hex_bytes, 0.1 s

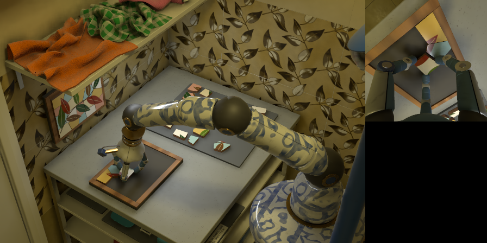R -188 1173 1133, -18 98 8, 16 -5 99, 44, tips 0 -31 146, 26 14 146, -26 14 147. Base. Camera 1206, -1 65 76, 100 1 0

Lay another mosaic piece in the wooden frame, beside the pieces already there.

8067FE808800800800CB78008008008118108027EE81C803800800800
